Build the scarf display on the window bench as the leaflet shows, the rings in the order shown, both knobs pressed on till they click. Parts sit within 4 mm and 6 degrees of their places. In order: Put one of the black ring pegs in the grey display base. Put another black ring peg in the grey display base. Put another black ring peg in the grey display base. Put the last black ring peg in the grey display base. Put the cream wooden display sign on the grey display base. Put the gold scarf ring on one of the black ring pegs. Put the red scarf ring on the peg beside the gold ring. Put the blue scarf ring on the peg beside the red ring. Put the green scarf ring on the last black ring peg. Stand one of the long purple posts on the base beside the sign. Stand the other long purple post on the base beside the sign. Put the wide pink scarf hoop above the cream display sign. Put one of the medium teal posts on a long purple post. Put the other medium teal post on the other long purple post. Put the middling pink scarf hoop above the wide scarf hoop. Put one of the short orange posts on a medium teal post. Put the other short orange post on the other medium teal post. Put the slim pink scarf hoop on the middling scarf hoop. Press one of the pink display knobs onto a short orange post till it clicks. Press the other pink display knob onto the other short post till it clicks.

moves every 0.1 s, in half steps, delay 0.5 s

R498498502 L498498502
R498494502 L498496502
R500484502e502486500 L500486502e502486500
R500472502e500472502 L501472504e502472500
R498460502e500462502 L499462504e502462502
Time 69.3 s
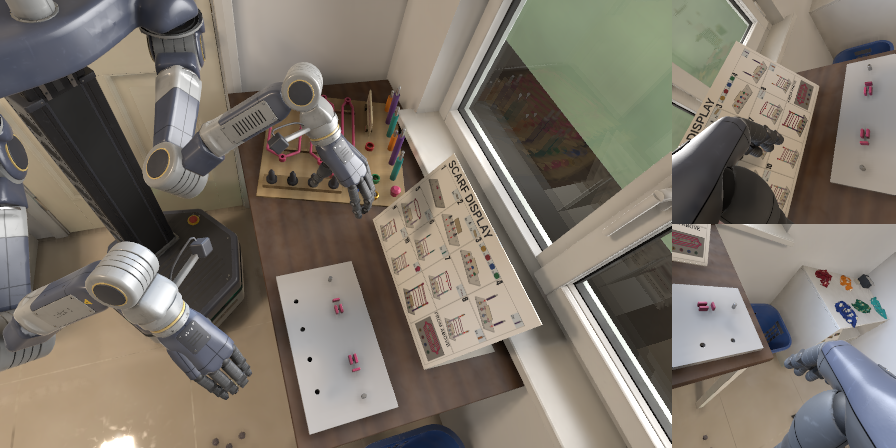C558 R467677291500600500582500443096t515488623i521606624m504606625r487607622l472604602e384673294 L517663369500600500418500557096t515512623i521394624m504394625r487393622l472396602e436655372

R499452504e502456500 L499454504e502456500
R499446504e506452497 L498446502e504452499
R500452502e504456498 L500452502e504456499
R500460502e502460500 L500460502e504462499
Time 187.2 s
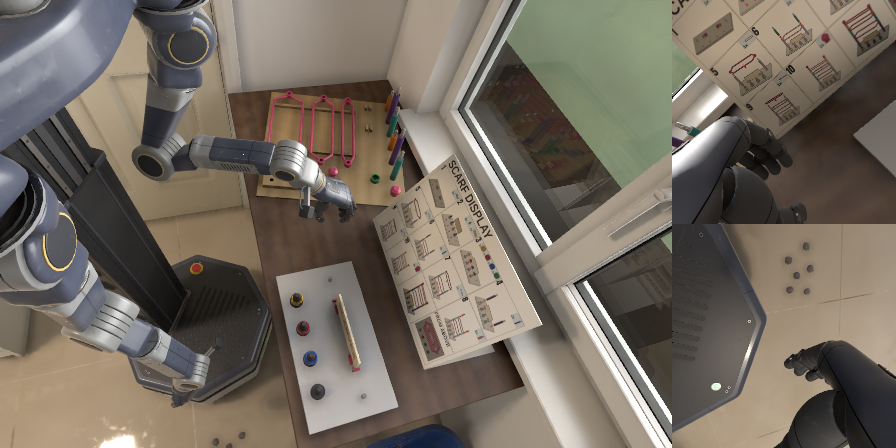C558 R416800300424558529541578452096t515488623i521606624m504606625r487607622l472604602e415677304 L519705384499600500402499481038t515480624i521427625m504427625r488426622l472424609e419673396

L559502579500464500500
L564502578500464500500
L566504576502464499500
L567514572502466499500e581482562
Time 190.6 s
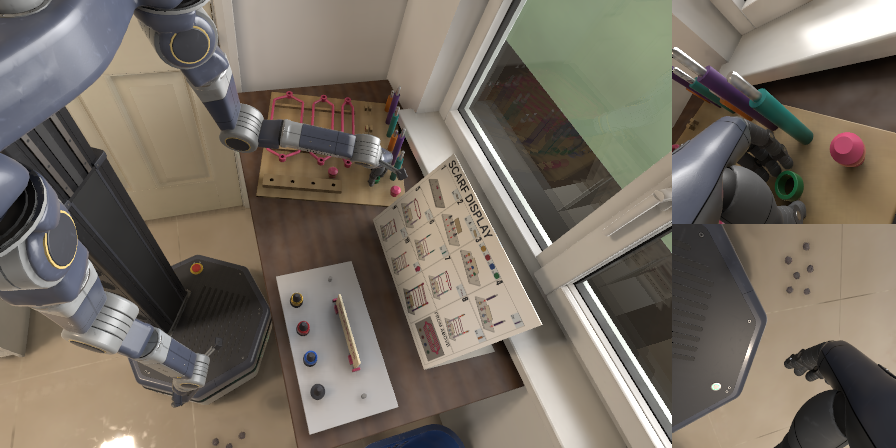C558 R416800300424558529541578452096t515488623i521606624m504606625r487607622l472604602e415677303 L554724433500600500443500418032t515477624i521430625m504430625r488430622l472427609e460673421

Lt500493498i500501499m501500499
Lt501487497i500502499m500501499
L498498499t501488497i500505499m500503499
L498492499i499506499m500505499l500501500
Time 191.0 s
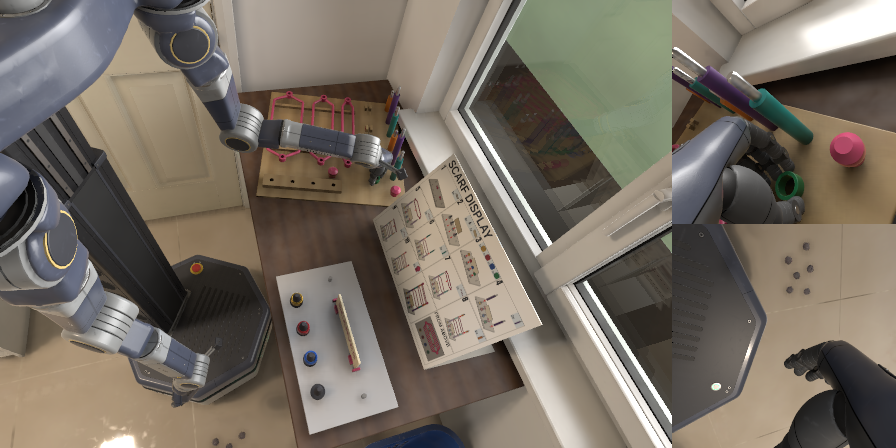C558 R416800300424558529541578452096t515488623i521606624m504606625r487607622l472604602e415677303 L554724433500600500443500418024t515474624i521434625m503435625r488437622l472433609e460673421

L498486499i499507498m500506498
L498484499t500492498m500505498
L498484499t500494499i500505499
L498488499t500493499m501504499
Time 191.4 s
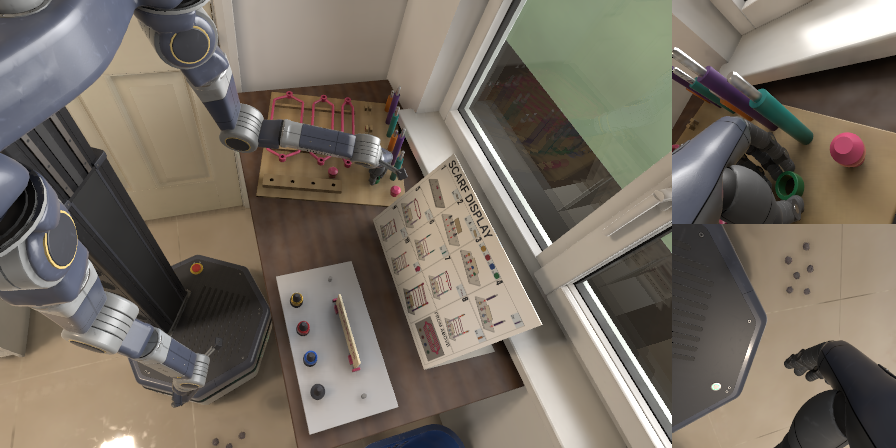C558 R416800300424558529541578452096t515488623i521606624m504606625r487607622l472604602e415677303 L554724433500600500443500418023t515472624i521434625m504434625r488440622l472438609e460673421

Lm501503499
hold
hold
L493476488500506500500
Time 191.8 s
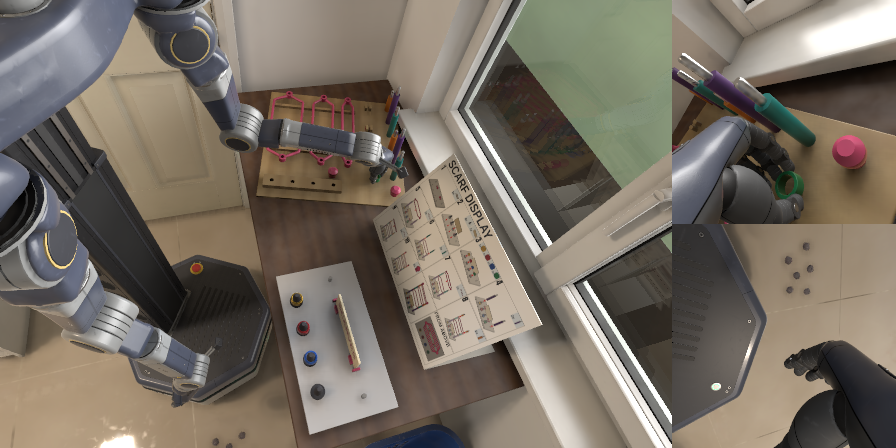C558 R416800300424558529541578452096t515488623i521606624m504606625r487607622l472604602e415677303 L554722433500600500443500418022t515472624i521435625m503435625r488440622l472439609e460673421

L483454470500512500500
L469454446500520500500
L457466422500528500500t501491498m500504499
L452476412499530502500t501490497i500505498
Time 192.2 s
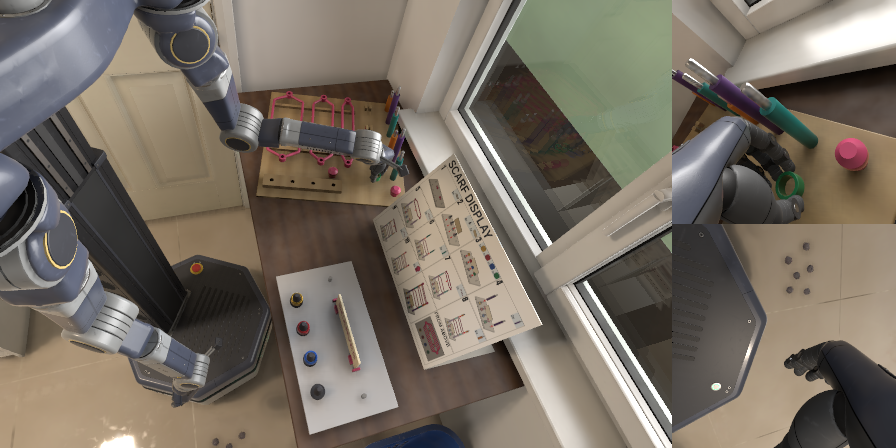C558 R416800300424558529541578452096t515488623i521606624m504606625r487607622l472604602e415677303 L554721433500600500443500418022t515472625i521435626m504435625r488440622l472439609e460673421

L450482410499532502500t501488497i500506498
L453486408500532500500t501489497
L453486408500534500500m500505498
L450484410499536502500t501491498i499505499
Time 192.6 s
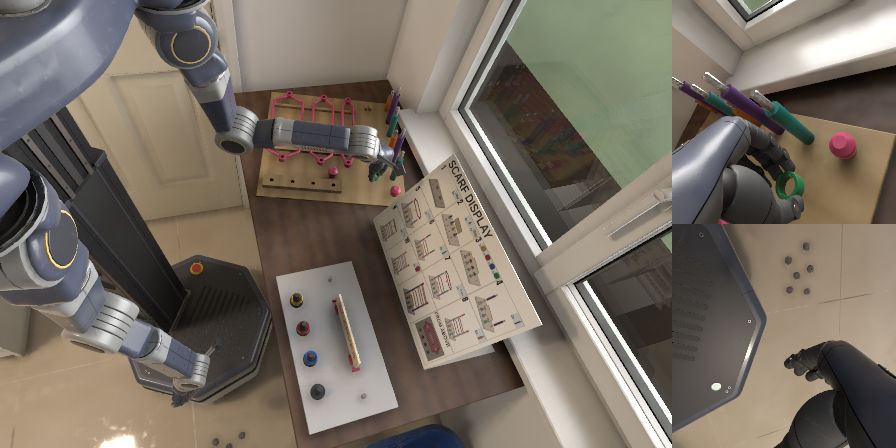C558 R416800300424558529541578452096t515488623i521606624m504606625r487607622l472604602e415677303 L549713424500600500434500425022t515472625i521435626m504435625r488440622l472439609e453675417

L452484410499536502500t501493498i499504499m500504498
L454486413499534502500
L454486413499534502500m500503499
L455486415500536500500
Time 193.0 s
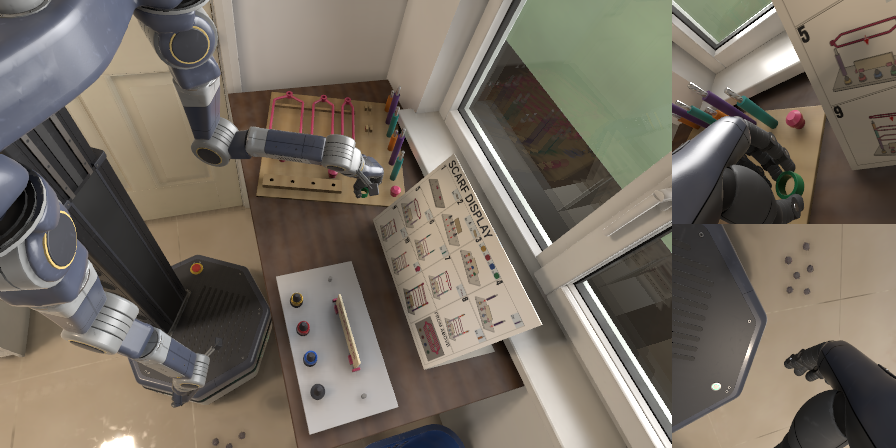C558 R416800300424558529541578452096t515488623i521606624m504606625r487607622l472604602e415677303 L539709403500600500417500444022t515472624i522435625m504435626r488440622l472439609e442677409

L457486414498536499500e481498493
L459488414498536501500e498500499
L461488415499536502500e517502513
L464488411499536502500
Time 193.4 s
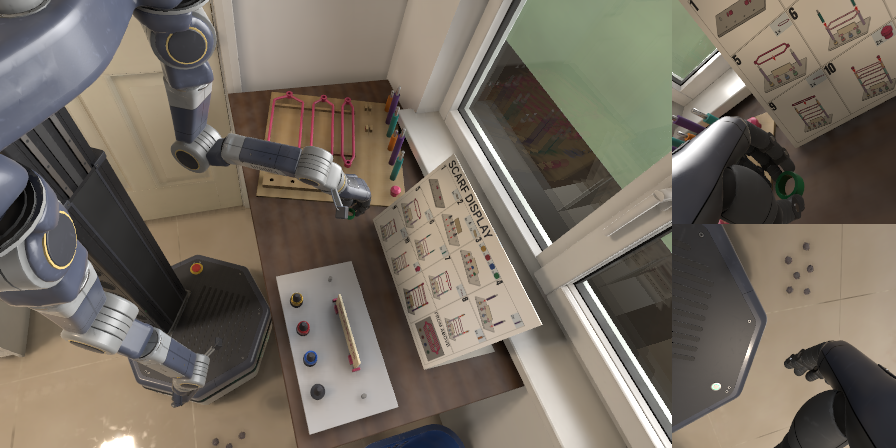C558 R416800300424558529541578452096t515488623i521606624m504606625r487607622l472604602e415677303 L528706383499600501405499468022t516472624i521435625m504435625r488440622l472439609e434677406

L469488410499534502500
L471490411499534502500
L474492408499536502500t499492498i500505499m501504499e606490523
L478492405499536502500t499490498i500506499e616482507
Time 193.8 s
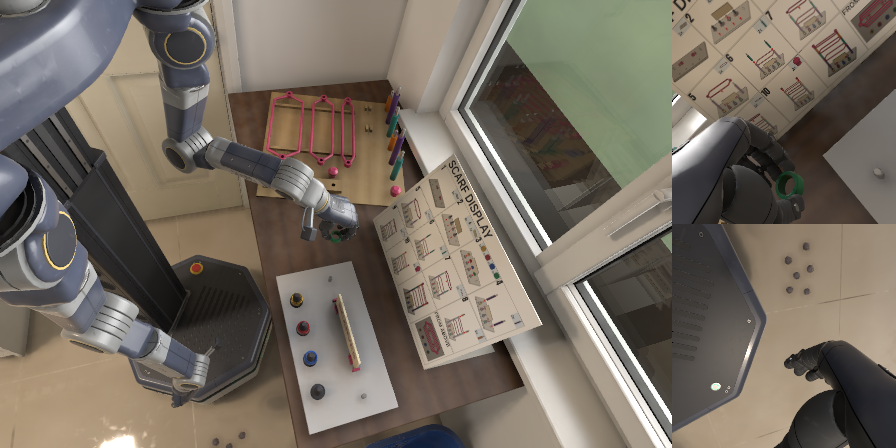C558 R416800300424558529541578452096t515488623i521606624m504606625r487607622l472604602e415677303 L520703366499600501400499492022t516472624i521435625m503435625r488440622l472439609e432676405

L483492404498536501500e609476487
Re499500502 L488492401498536501500i499506498m500505498
L495494399498534501500t501489497
L503496397498534501500
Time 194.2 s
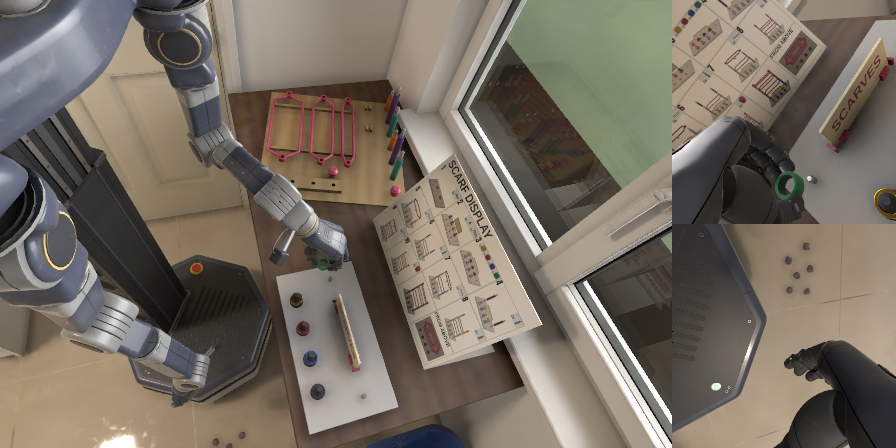C558 R416800300424558529541578452096t515488623i521606624m504606625r487607622l472604602e415677303 L512701343498600502403497523022t516472624i521435625m503435625r488440622l472439609e453676412

L510496397498534501500
L512498397498532501500
L514502398498530501500
L514512402498528499500
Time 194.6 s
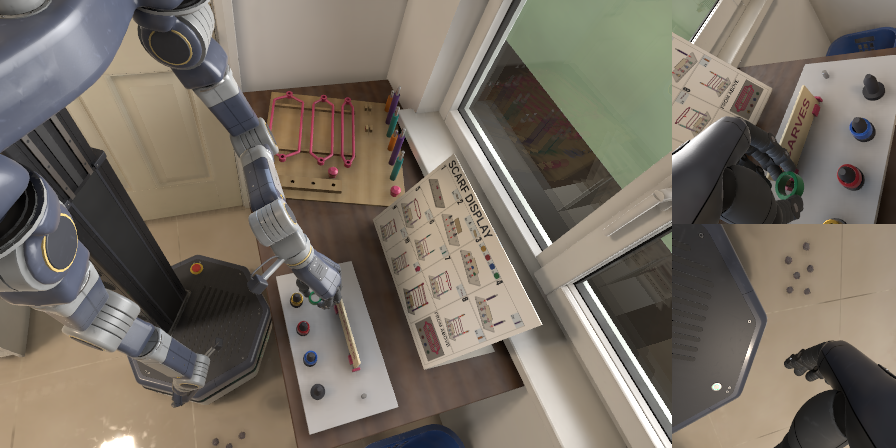C558 R416800300424558529541578452096t515488623i521606624m504606625r487607622l472604602e415677304 L509699324498600503411497546022t515472624i521435626m504435626r488440622l472439609e471671409

L511524414496526499500e519460437
L507538446496518501500
L505544481496508499500
L502530499498504499500
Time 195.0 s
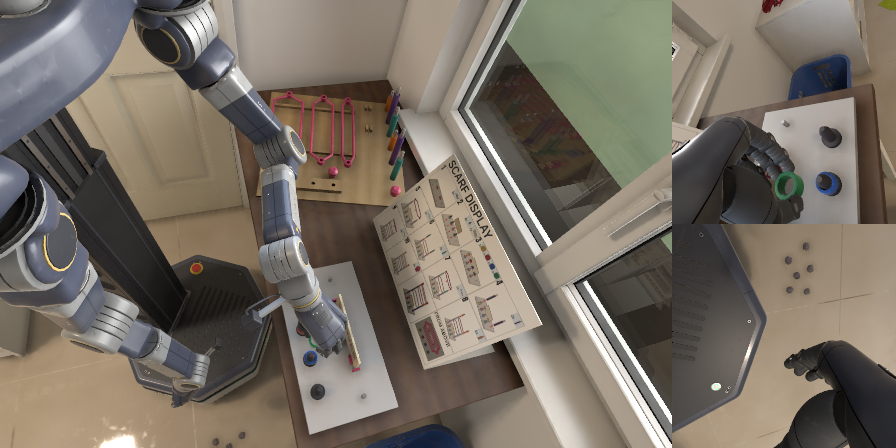C558 R416800300424558529541578452096t515488623i521606624m504606625r487607622l472604602e415677303 L511699301497600504426495567021t515472624i521435625m504435625r488440622l472439609e486662394

L501510504
hold
L499498502498498499500
hold
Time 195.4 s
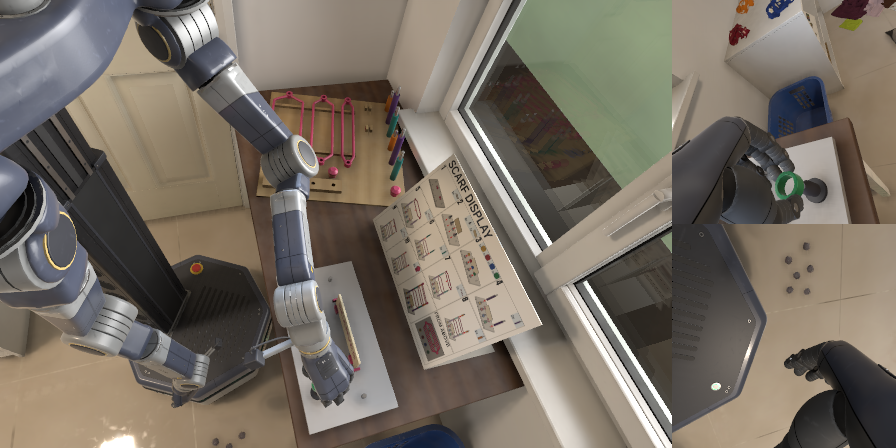C558 R416800300424558529541578452096t515488623i521606624m504606625r487607622l472604602e415677302 L513706282497600504441495581021t515472624i521435625m504435625r488440622l472439609e490654380

hold
hold
hold
L499500504
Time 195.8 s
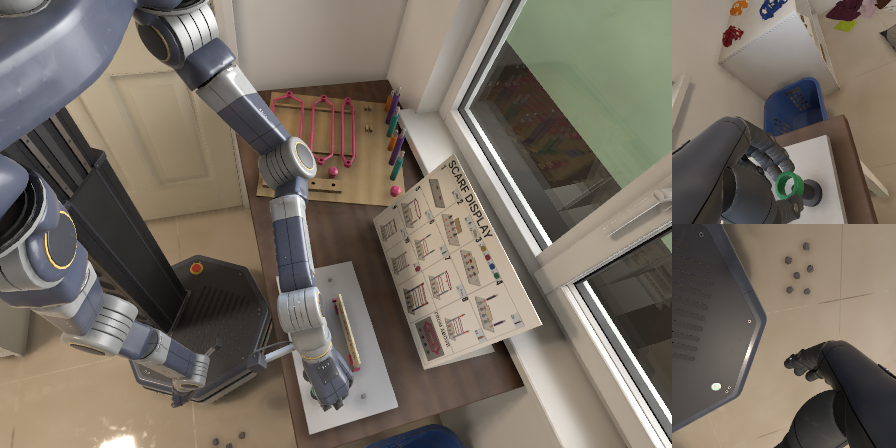C558 R416800300424558529541578452096t515488623i521606624m504606625r487607622l472604602e415677302 L513709282497600504442495581021t515472624i521435625m504435625r488440622l472439609e490654380

hold
L499500504
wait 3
L499506502501500498500
L500514500501500496500
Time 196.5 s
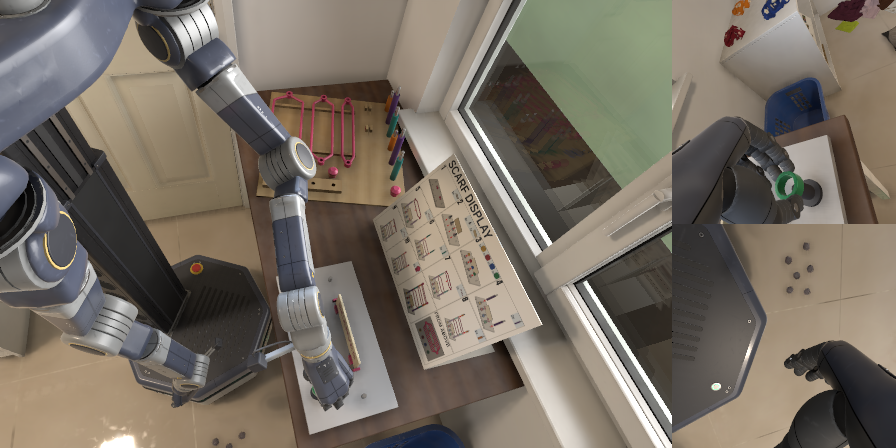C558 R416800300424558529541578452096t515488623i521606624m504606625r487607622l472604602e415677302 L513709282497600503441496581021t515472624i521435625m504435625r488440622l472439609e490654381

Re500502508 L500522500
L499524502
L497526503
L498524501
L499520502
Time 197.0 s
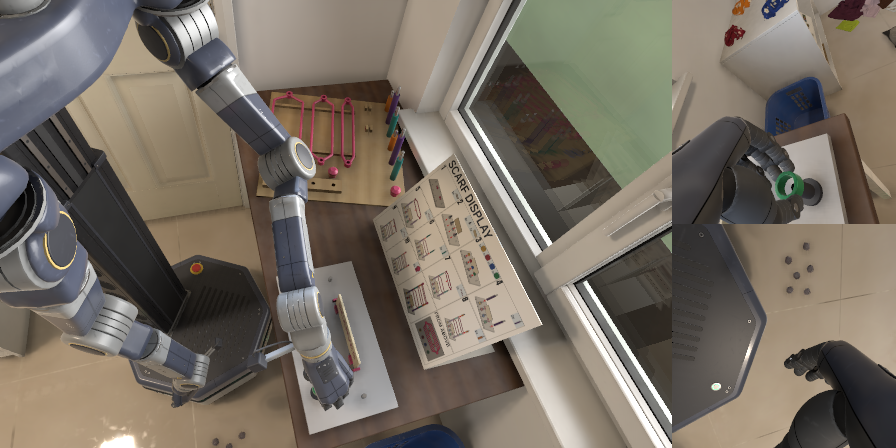C558 R416800300424558529541578452096t515488623i521606624m504606625r487607622l472604602e415677302 L513710282498600504441496581021t515472624i521435625m504435625r488440622l472439609e490655381

L499516502
L499512502
L499506502
L499502502
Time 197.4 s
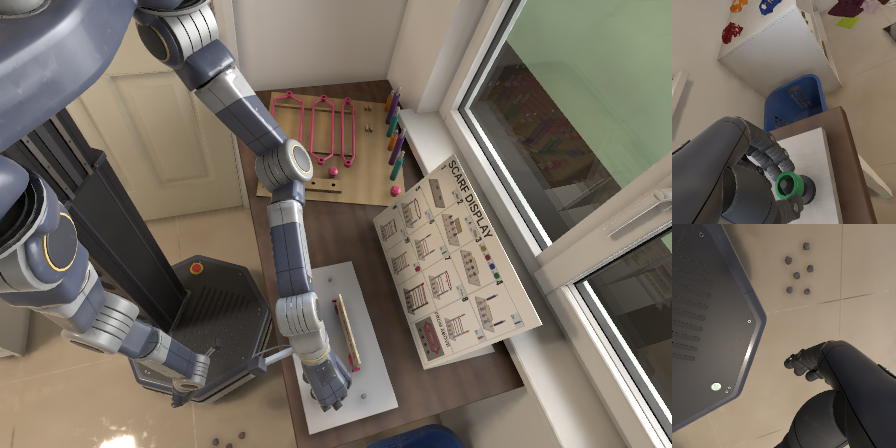C558 R416800300424558529541578452096t515488623i521606624m504606625r487607622l472604602e415677303 L513716282499600504441496581021t515472624i521435625m504435625r488440622l472439609e488656380

hold
L498500501
hold
Lt501492498i500504499m500503499
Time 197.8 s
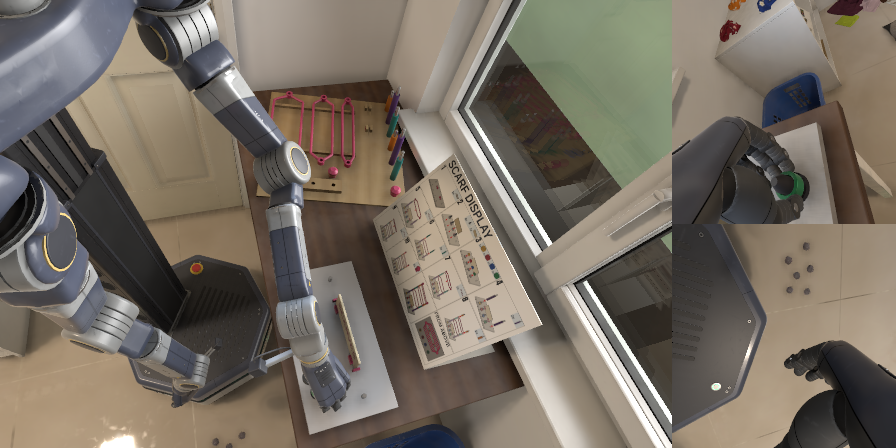C558 R416800300424558529541578452096t515488623i521606624m504606625r487607622l472604602e415677303 L514719282499600504441496581021t515472624i521435625m504435625r488440622l472439609e487656379

Lt500497500i500501500m500501500
Lt500501500i500499500m500499500r500499500l500499500
Lt500502500i500498500m500498500r500497500l500497500
Lt500503500i500497500m500496500r500496500l500496500
Lt500504500i500496500m500495500r500495500l500495500
Lt500505500i500495500m500494500r500490500l500490500
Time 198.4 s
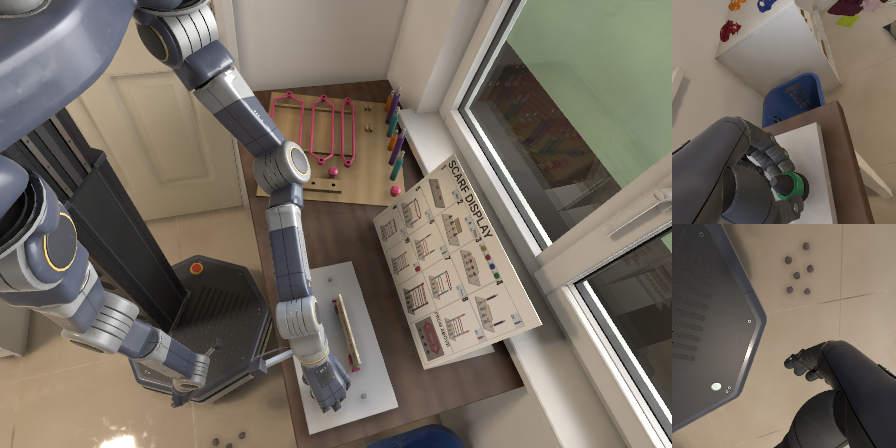C558 R416800300424558529541578452096t515488623i521606624m504606625r487607622l472604602e415677303 L514719282499600504441497581022t515472624i521435625m503435625r488440622l472439609e487656379

Li500496500r500490500l500490500
Lt500502500m501498500
hold
L499494502i500499500
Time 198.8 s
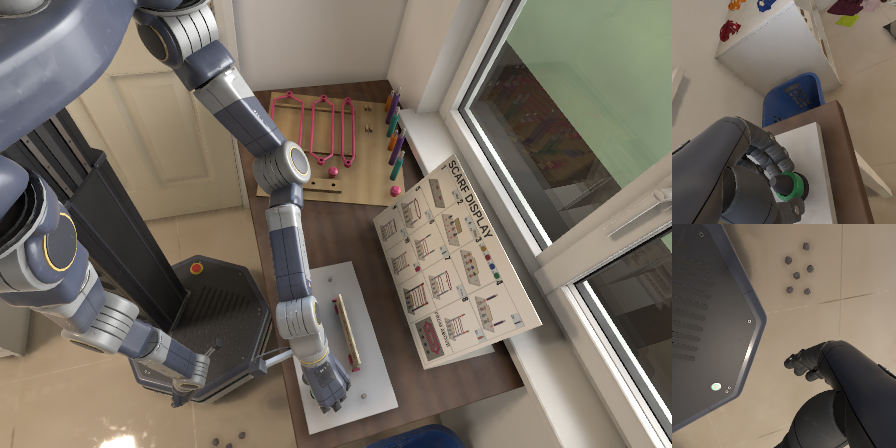C558 R416800300424558529541578452096t515488623i521606624m504606625r487607622l472604602e415677303 L514720282499600504441496581027t515475624i521433625m503433625r488438622l472436609e487656379

L499472502
L499448504t500497500i500503500m500503500r500503500l500503500
L503434518500498500500t501494500i500502500m500501500e520492518
L509432536500496500500t500497500i500502500m500502500
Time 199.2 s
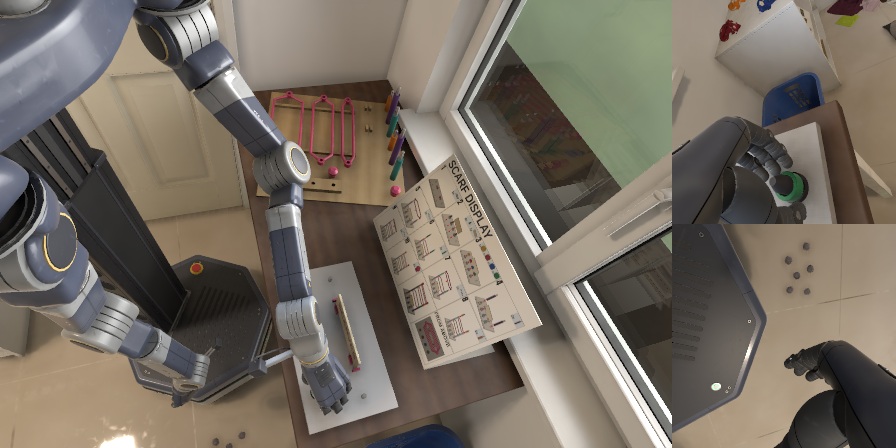C558 R416800300424558529541578452096t515488623i521606624m504606625r487607622l472604602e415677303 L514720282499600504441496581036t515479624i521428625m504427625r488427622l472425609e487656379

L518446563500494500500t500496500i500502500
L526464586500492500500t500501500i500501500
L529474597500490500500
L529480599502490501500e484524574
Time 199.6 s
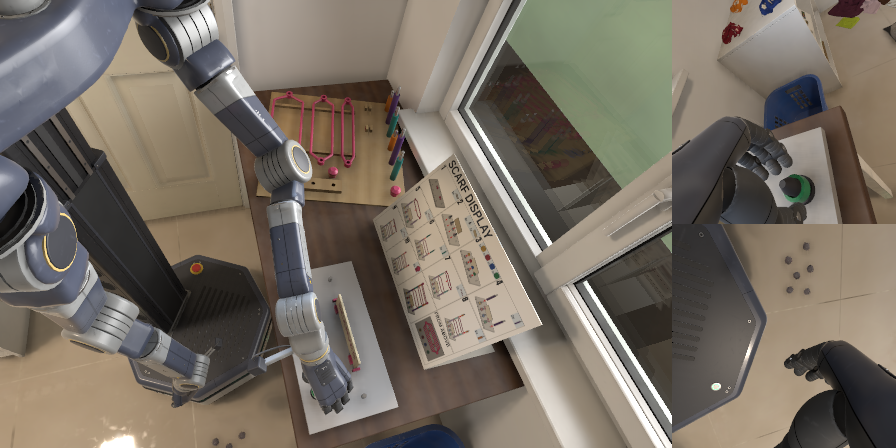C558 R416800300424558529541578452096t515488623i521606624m504606625r487607622l472604602e415677303 L514714282499600504441497581036t515479624i521428625m504428625r488427622l472425609e488656380

L529484599502490501500e480520571
L531484600500488500500e471520567
Re500500500 L531484600500488500500e465520561
L529484599502490501500e464518554
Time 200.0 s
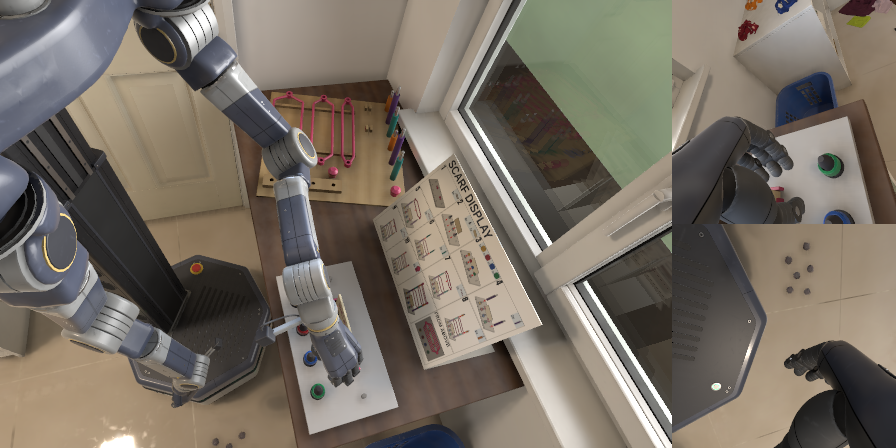C558 R416800300424558529541578452096t515488623i521606624m504606625r487607622l472604602e415677303 L518702295500600503438497578029t515474624i521431625m504430625r488429622l472427609e490658392

L529484599502490501500e462516548
L529482599500488500500e461514543
L529482599500488500500
L529482597500488500500
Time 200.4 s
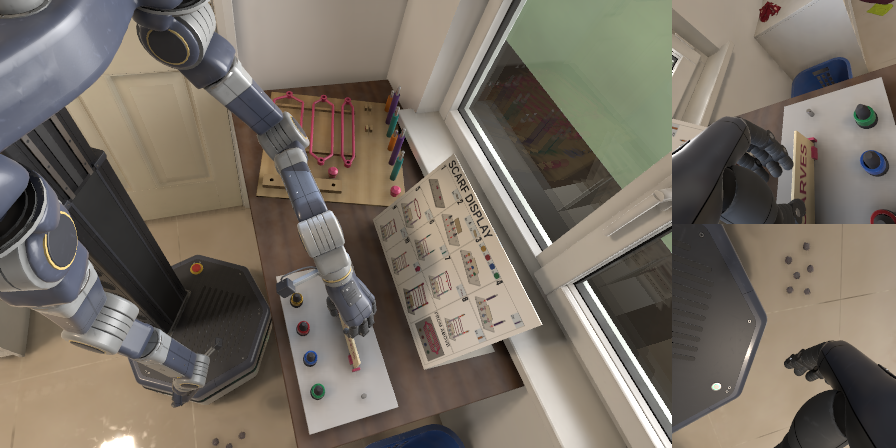C558 R416800300424558529541578452096t515488623i521606624m504606625r487607622l472604602e415677302 L525698317500600502431498572031t515476624i521431625m504430625r488429622l472427609e485664408

L529482597500486500500
L531482598500486500500
L529484597500488500500e482498528
Re500500494 L529482597500488500500
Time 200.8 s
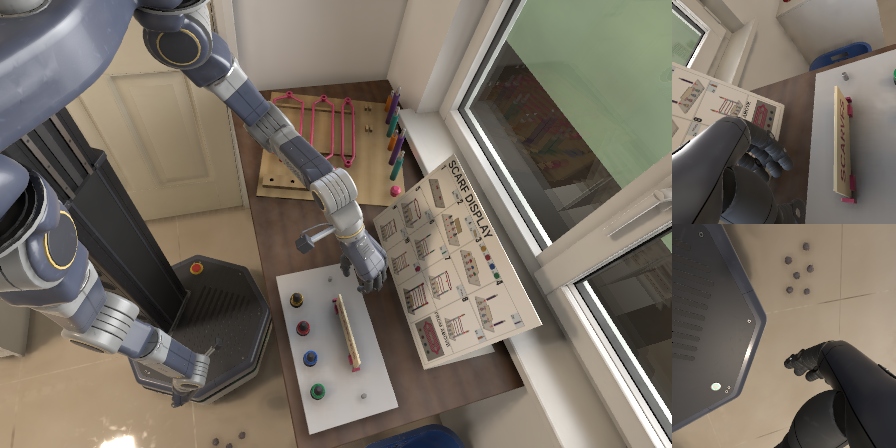C558 R416800300424558529541578452096t515488623i521606624m504606625r487607622l472604602e415677304 L532693342499600502424498565031t515476624i521431625m504430625r488429622l472427609e473669422

L531482598500488500500
L531482598500488500500
L529482597502488501500
L529480597501488498500
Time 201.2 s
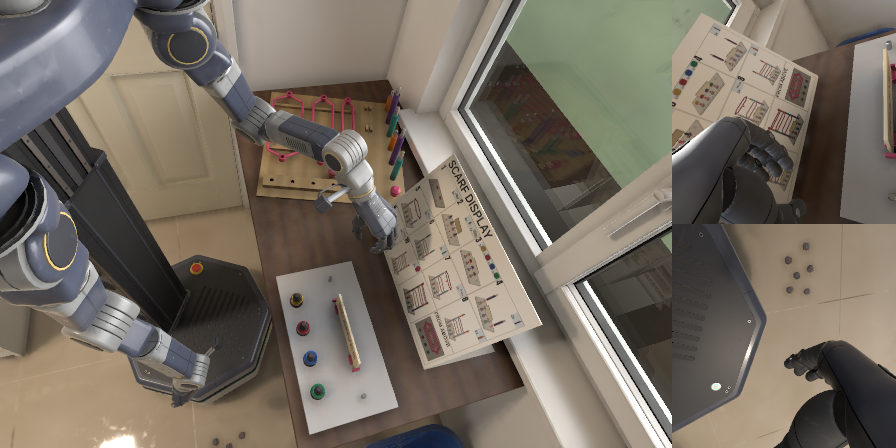C558 R416800300424558529541578452096t515488623i521606624m504606625r487607622l472604602e415677304 L540690364499600501418499557031t515476624i521431625m504430625r488429622l472427609e466670427

L529480597501488498500
L529482597500488500500e507482535
L529482597500488500500e511478536
L529480597500488500500e510478532
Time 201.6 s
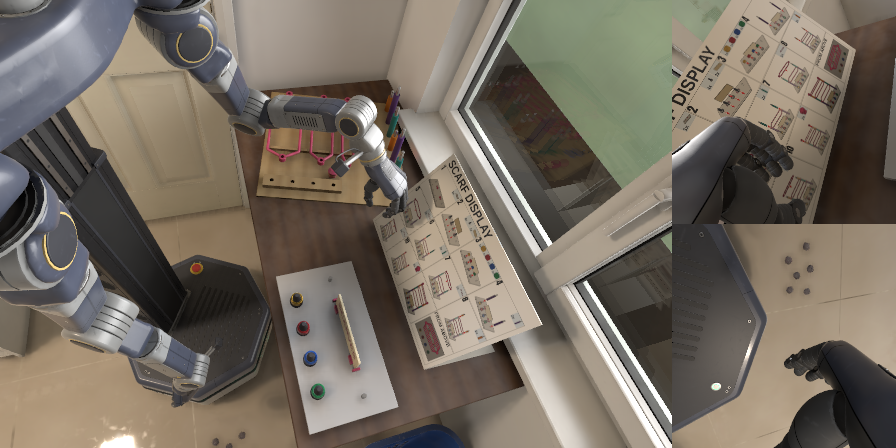C558 R416800300424558529541578452096t515488623i521606624m504606625r487607622l472604602e415677303 L546686383499600501413499550031t515476624i521431625m504430625r488429622l472427609e464669431

L529480597500488500500e512476532
L530482595501488498500e514474533
L528482595501490498500
L527482597500490500500
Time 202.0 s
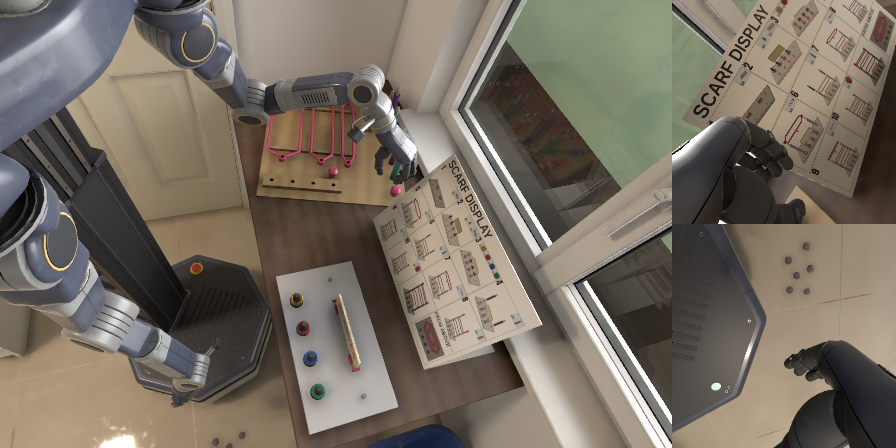C558 R416800300424558529541578452096t515488623i521606624m504606625r487607622l472604602e415677304 L553682405500600501409499542031t515476624i521431625m504430625r488429622l472427609e464666438

L529492597498490499500
L528506588501490498500
L516526556
L506540524501496498500
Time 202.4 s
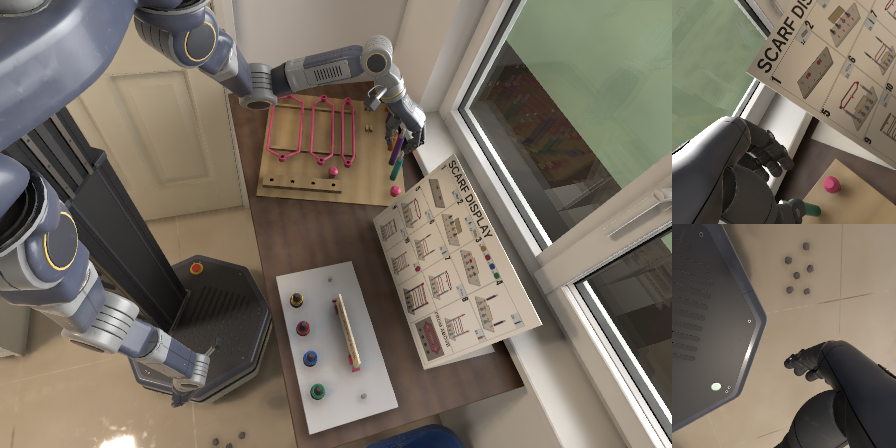C558 R416800300424558529541578452096t515488623i521606624m504606625r487607622l472604602e415677303 L560678427500600501406500533031t515476624i521431625m504430625r488429622l472427609e467661445

L498530506
hold
hold
hold
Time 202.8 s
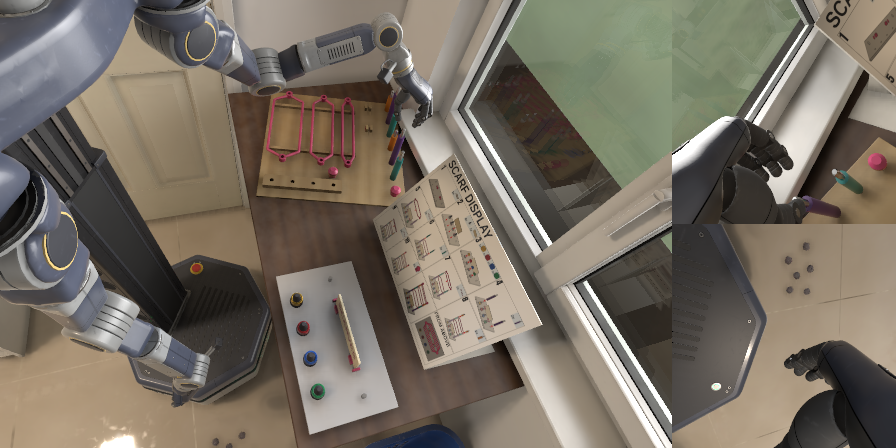C558 R416800300424558529541578452096t515488623i521606624m504606625r487607622l472604602e415677303 L567677449500600500403500526031t515476624i521431625m504430625r488429622l472427609e471654451

hold
hold
L499498496
L497496495
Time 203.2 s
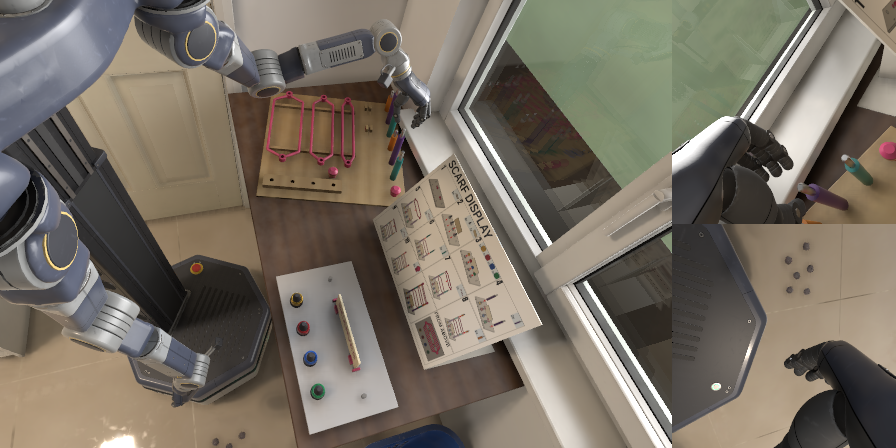C558 R416800300424558529541578452096t515488623i521606624m504606625r487607622l472604602e415677303 L567683452500600500403501525031t515476624i521431625m504430625r488429622l472427609e470656450

hold
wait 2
L499524498e496502499
L501550496
L499560498
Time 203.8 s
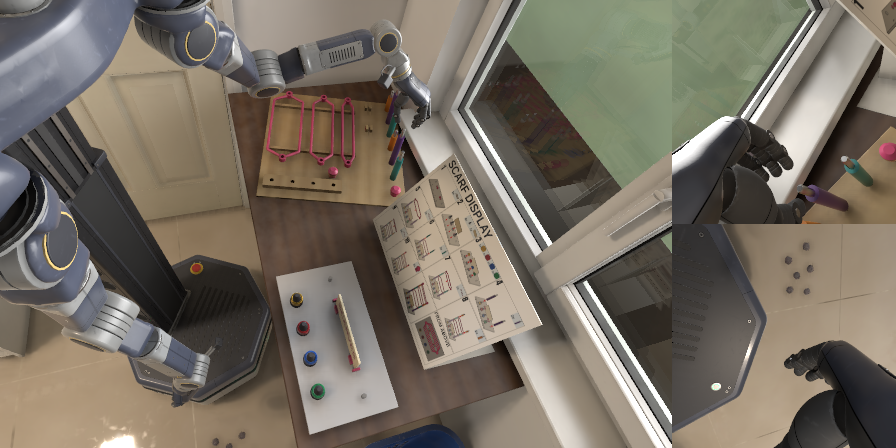C558 R416800300424558529541578452096t515488623i521606624m504606625r487607622l472604602e415677303 L567683452501600500403501525031t515476624i521431625m504430625r488429622l472427609e470656450

L499556498502500501500
L499550498
L496540499500500500500
L496522499
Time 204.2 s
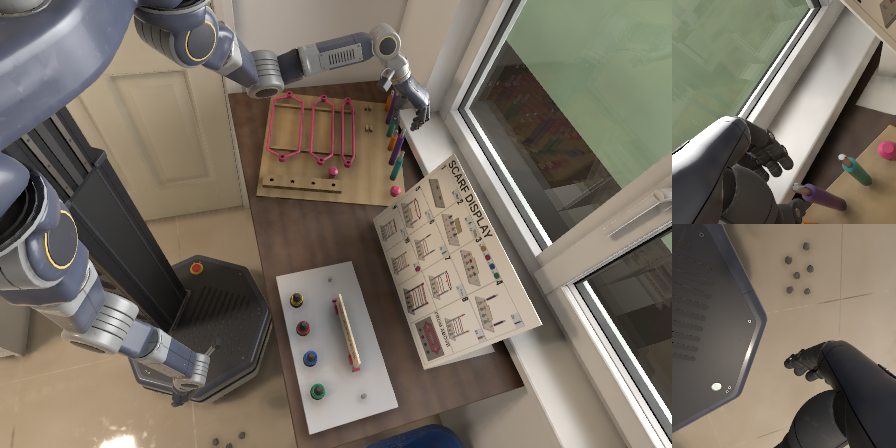C558 R416800300424558528541578452096t515488623i521606624m504606625r487607622l472604602e415677303 L567687452500600500403500524031t515476624i521431625m504430625r488429622l472427609e470656449

hold
hold
Lt500496500i500504500m500504500r500505500l500504500
Lt500495500m500505500r500506500l500505500
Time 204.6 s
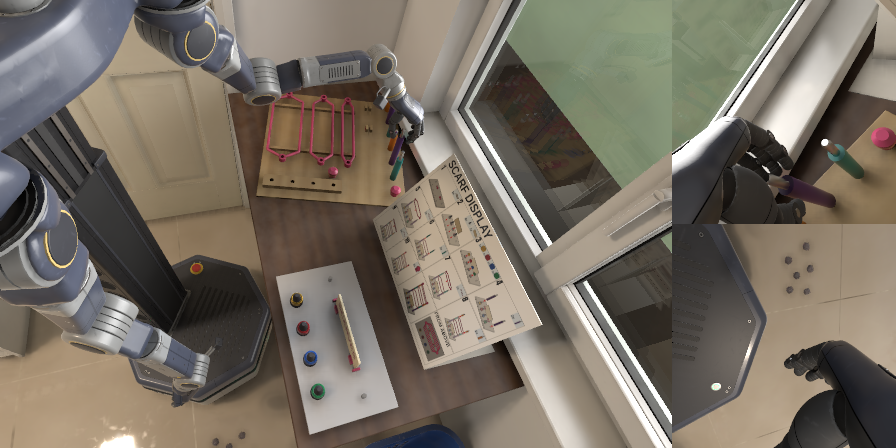C558 R416800300424558529541578452096t515488623i521606624m504606625r487607622l472604602e415677302 L568700452500600500403500524031t515476624i521431625m504430625r488429622l472427609e468659446

Lt500495500i500505500m500505500r500506500l500505500
Lt500496500i500505500m500505500r500506500l500506500
Lt500496500i500505500m500505500r500506500l500506500
Lt500496500i500505500m500505500r500506499l500506500
Lt500496500i500505500m500505500r500506499l500506500
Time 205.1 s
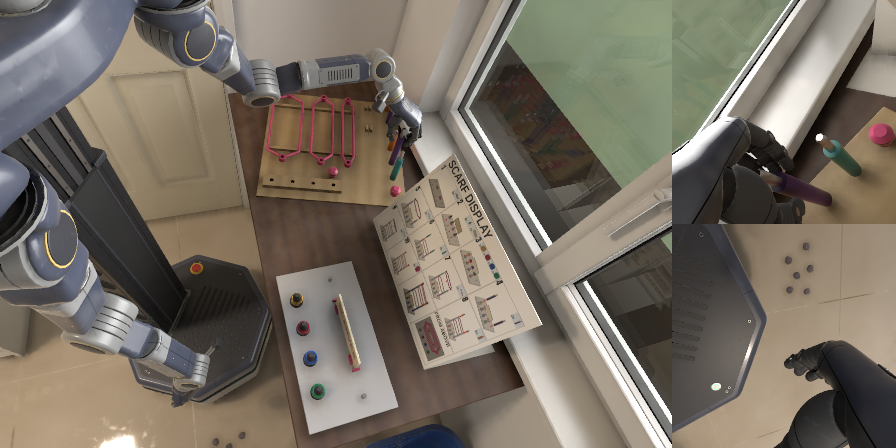C558 R416800300424558529541578452096t515488623i521606624m504606625r487607622l472604602e415677302 L568701452500600500403500524025t515473624i521434625m504433625r488433622l472431609e468660446

Lt500499500i500501500m500501500
Lt500493498i500503499m500501499r500502500
Lt501487496i500505498m500502498
Lt501485495i500507497m500504498
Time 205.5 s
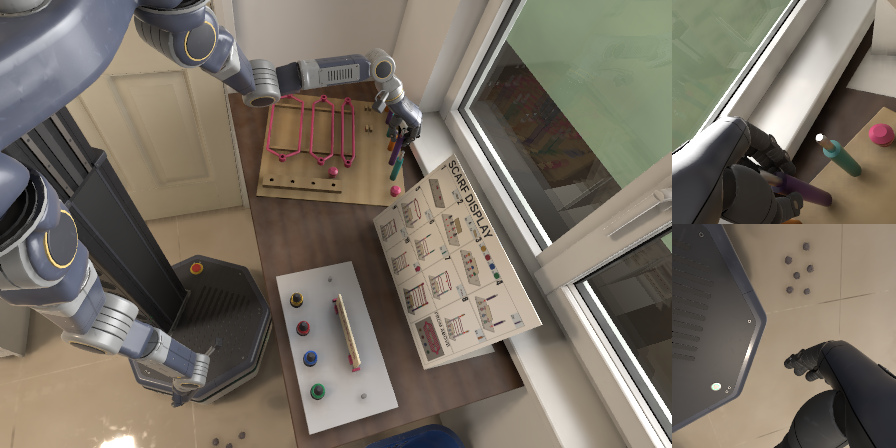C558 R416800300424558529541578452096t515488623i521606624m504606625r487607622l472604602e415677302 L568701452500600500403500524016t515469625i521438625m504438625r488440622l472437610e468660446

L499492498
L499484498i499509497m500506498r500501500l500502500
L498480499
L498482499r500501500
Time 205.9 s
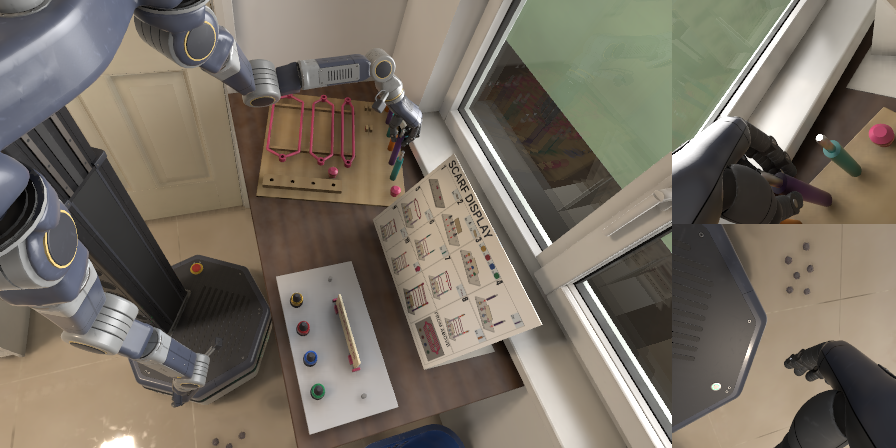C558 R416800300424558529541578452096t515488623i521606624m504606625r487607622l472604602e415677302 L568701452500600500403500524014t515468625i521440626m504439626r488444621l472442610e468660446

L498488499
hold
hold
L489472489500504500500
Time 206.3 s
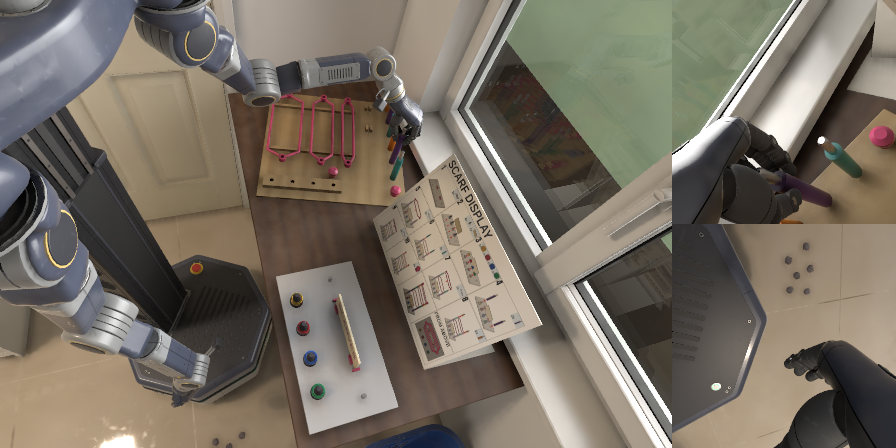C558 R416800300424558529541578452096t515488623i521606624m504606625r487607622l472604602e415677302 L568700451500600500403500524012t516466624i521439625m504439625r488445621l472443610e468660446

L473448476500506500500
L454448456500508500500e471514500
Re500500506 L436458437500510500500e460524489
L426468428500512500500e455530475
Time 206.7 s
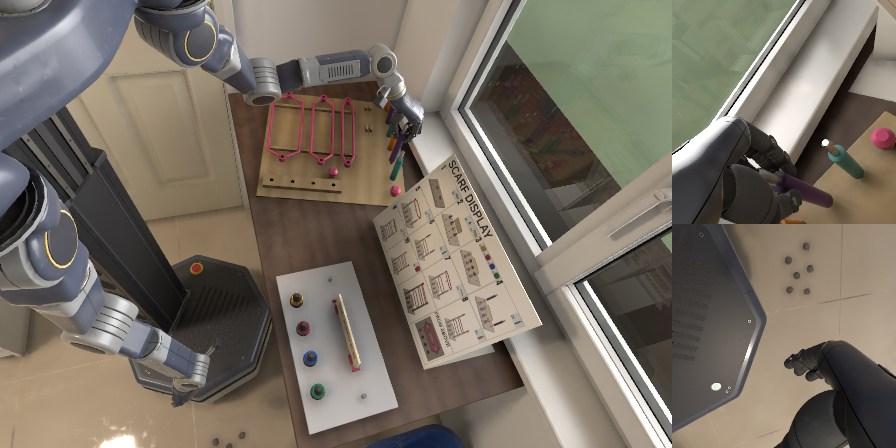C558 R416800300424558529541578452096t515488623i521606624m504606625r487607622l472604602e415677302 L568698452500600500403500524012t516467624i521440625m504440625r488446621l472444609e468659446

L425474425499512502500e457530469
L426476424499512502500e460530466
L426476424498514501500
L428476422498514501500
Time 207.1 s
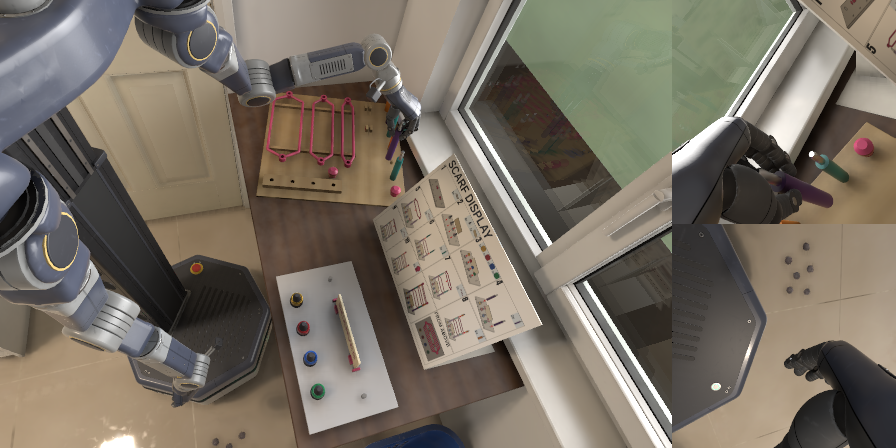C558 R416800300424558529541578452096t515488623i521606624m504606625r487607622l472604602e415677303 L559688443500600500405500530012t516467624i521440625m504440625r488446621l472444609e462662445

L431478419500514500500
L439480413500516500500
L447480407499516502500
L456482403499514502500e496506476
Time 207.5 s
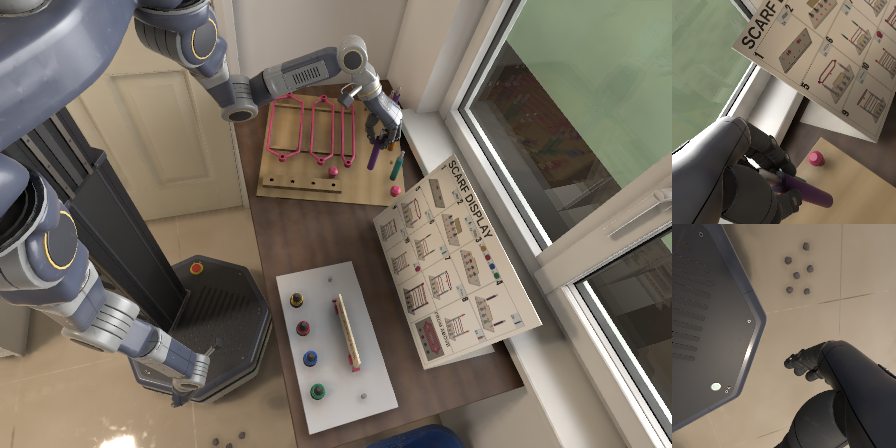C558 R416800300424558529541578452096t515488623i521606624m504606625r487607622l472604602e415677304 L542682426501600500408501539012t516467624i521440625m504440625r488446621l472444609e453669437

L463486401499514502500e502504486
L472488399500516500500e514500494
L479488397500516500500e528496504
L487490397498516499500e544490512
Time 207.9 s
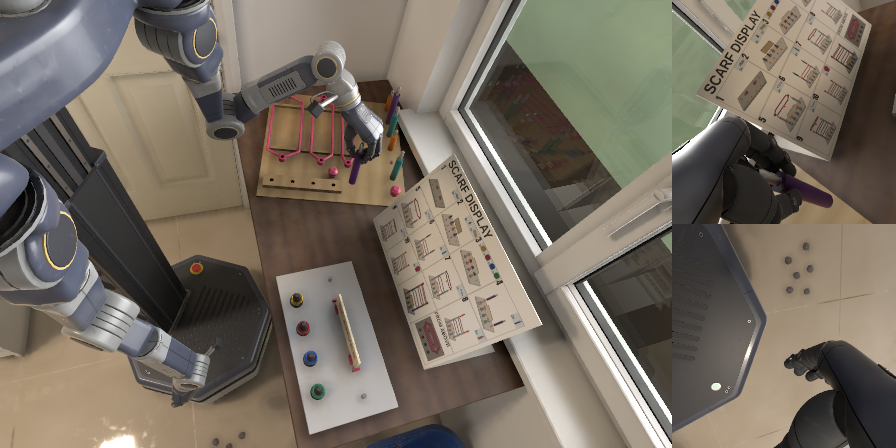C558 R416800300424558529541578452096t515488623i521606624m504606625r487607622l472604602e415677304 L530678410501600500412501548012t516467624i521440625m504440625r488446621l472444609e448673429

L494494395498514499500
L502496395498514499500t499487496
L506496396498516499500
L510496397498516499500
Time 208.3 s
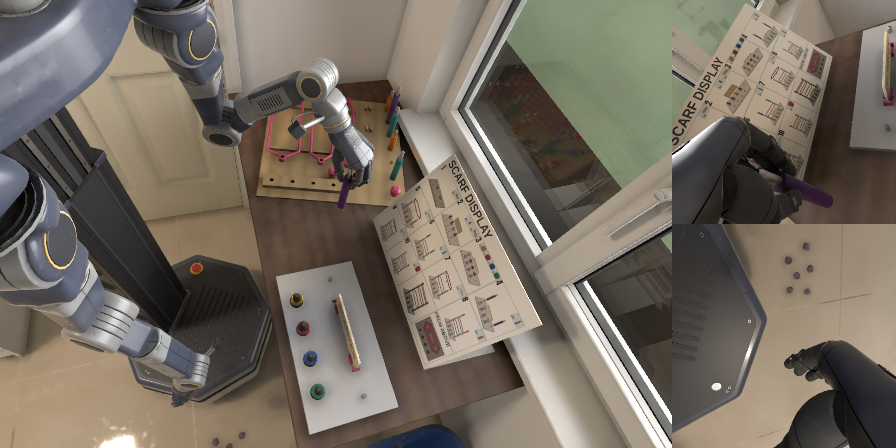C558 R416800300424558529541578452096t515488623i521606624m504606625r487607622l472604602e415677303 L523675387501600500418500557012t516467624i521440625m504440625r488446621l472444609e448674425

L514496398498514499500
L518498397498514499500e583464469
L518498397498514499500e578462459
L520498398499514498500e568462450
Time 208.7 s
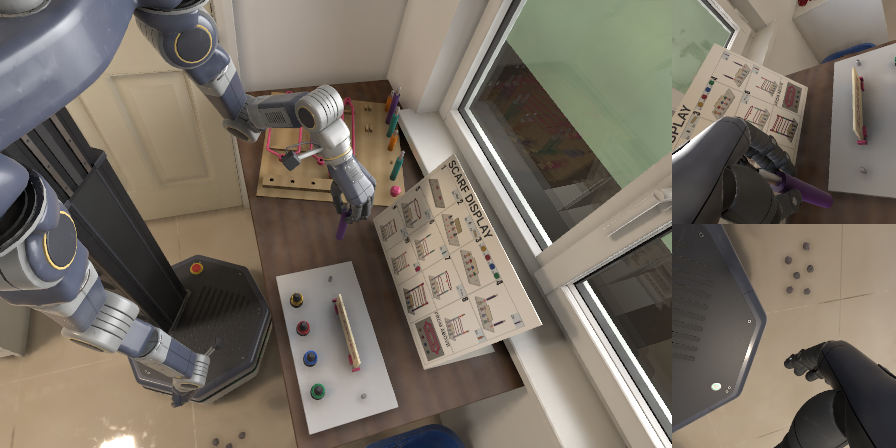C558 R416800300424558529541578452096t515488623i521606624m504606625r487607622l472604602e415677303 L523674363500600500425501567012t515467624i521440625m504440625r488446621l472444609e462671427

L520500398499514498500
L520500398498512499500
L520500398498512499500
L521502400496514499500
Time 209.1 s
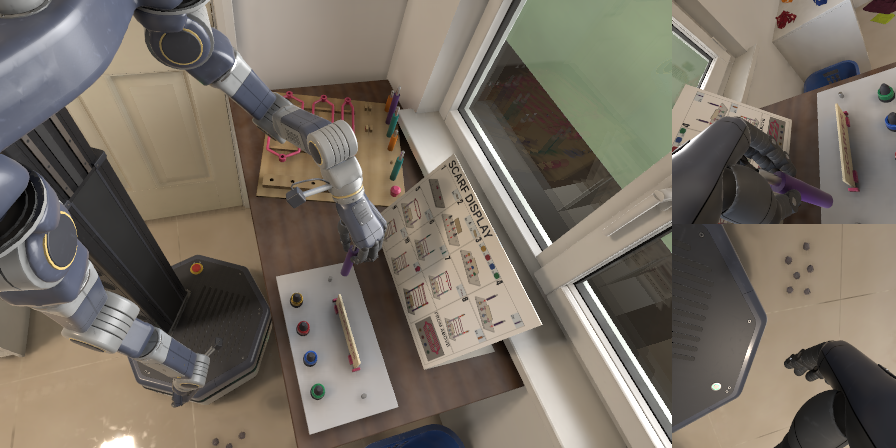C558 R416800300424558529541578452096t515488623i521606624m504606625r487607622l472604602e415677303 L526674340500600500434500575012t515467624i521440625m504440626r488446621l472444609e481664423

L521506400496512499500
L521516402499512498500
L520526404499512498500e512460425
L519544416498510499500
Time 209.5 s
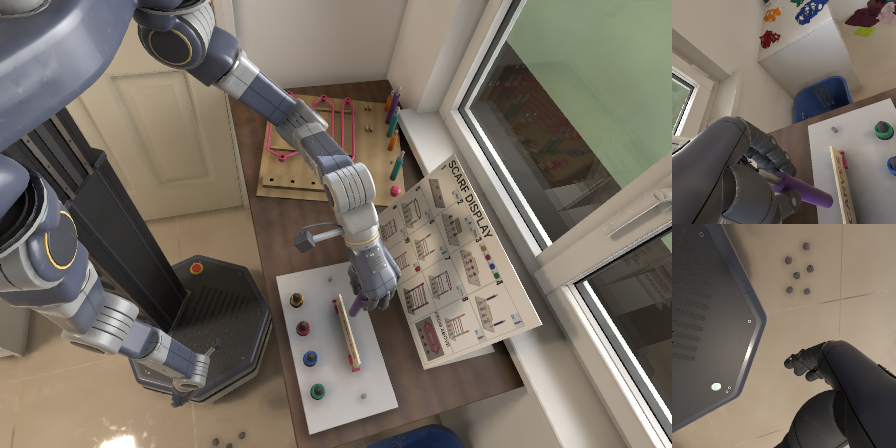C558 R416800300424558529541578452096t515488623i521606624m504606625r487607622l472604602e415677303 L531674313500600500443500582012t515467624i521440625m504440626r488446621l472444609e497653405

L516560434496508499500
L510564463496506499500
L507556491499504498500
L503534505t501487496m501506497
